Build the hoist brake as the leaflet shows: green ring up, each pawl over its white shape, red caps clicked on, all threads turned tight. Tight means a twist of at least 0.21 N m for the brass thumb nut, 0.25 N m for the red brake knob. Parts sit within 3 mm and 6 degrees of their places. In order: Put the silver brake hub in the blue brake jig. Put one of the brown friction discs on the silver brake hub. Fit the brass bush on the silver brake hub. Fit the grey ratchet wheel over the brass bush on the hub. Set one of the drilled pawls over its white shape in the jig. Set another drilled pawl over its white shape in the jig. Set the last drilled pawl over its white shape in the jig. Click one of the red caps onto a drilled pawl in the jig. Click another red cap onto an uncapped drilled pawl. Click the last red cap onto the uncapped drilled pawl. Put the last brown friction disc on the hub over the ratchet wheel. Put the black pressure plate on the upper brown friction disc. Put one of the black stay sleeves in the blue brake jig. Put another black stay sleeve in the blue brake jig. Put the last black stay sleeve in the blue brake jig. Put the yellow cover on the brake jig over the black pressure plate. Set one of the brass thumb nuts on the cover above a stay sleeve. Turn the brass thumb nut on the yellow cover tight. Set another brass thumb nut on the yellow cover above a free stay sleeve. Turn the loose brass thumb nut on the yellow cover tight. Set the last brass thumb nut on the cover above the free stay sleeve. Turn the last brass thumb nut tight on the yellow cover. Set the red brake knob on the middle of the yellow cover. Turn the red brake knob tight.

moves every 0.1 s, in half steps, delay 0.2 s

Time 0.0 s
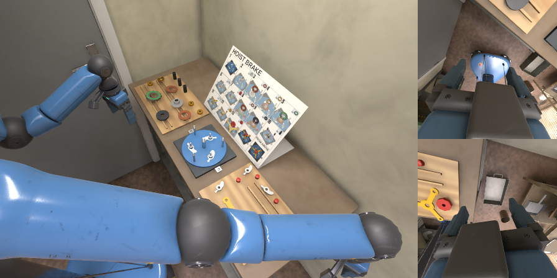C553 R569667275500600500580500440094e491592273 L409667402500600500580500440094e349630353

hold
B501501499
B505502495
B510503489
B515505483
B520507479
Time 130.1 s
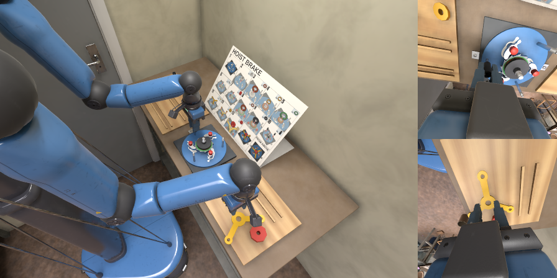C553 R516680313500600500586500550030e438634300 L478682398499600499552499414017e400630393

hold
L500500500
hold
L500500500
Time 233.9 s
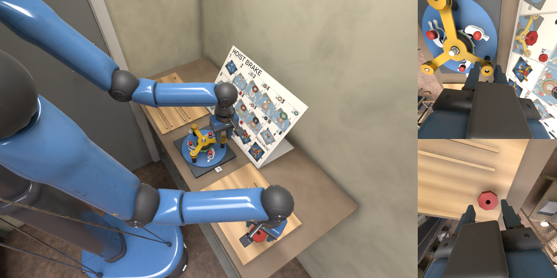C553 R533684297500600500580500441061e453631298 L507679382500600500594500535034e428616387

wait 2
L500484500
L502470498
L513480485506500494500
L521498479511500489500
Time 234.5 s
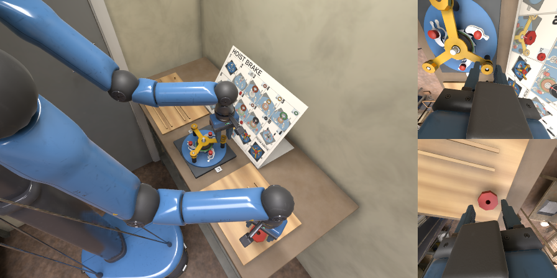C553 R533684297500600500580500441061e453631298 L507677382500600500594500535034e427616387

L505508516501500490500
L487510557486500493500
L497514560480500503500
L522516541485500515500
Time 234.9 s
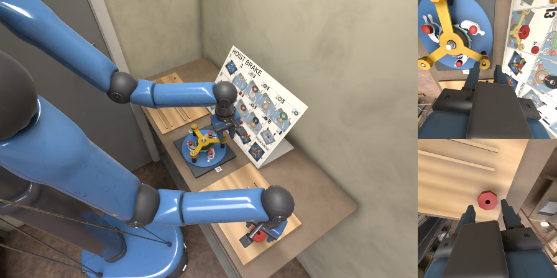C553 R533684297500600500580500441061e453631298 L509676383507600502593493535034e427617386

L533516508497500520500
L535514478509500520500
L525512450517502509500
L509510443522500499500
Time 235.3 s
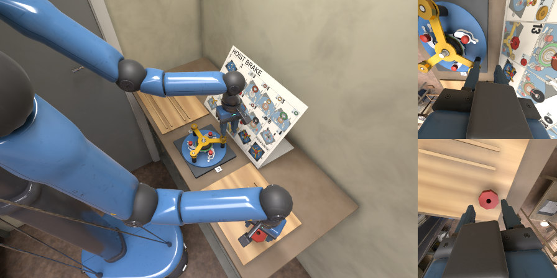C553 R532683297500600500581500441061e453631298 L513677388496600494593505536035e435610392

L489510457515500487500
L469508478505500480500
L457508515493498480500
L457510553483498487500
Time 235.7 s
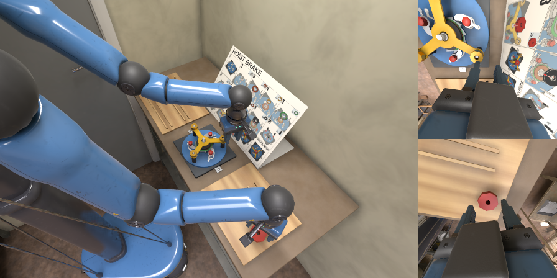C553 R533684297500600500580500441061e453631298 L515676379499600507594498535034e438606384

L480514567480500497500
L513516551482500509500
L533516518493500518500
L539514486505500522500
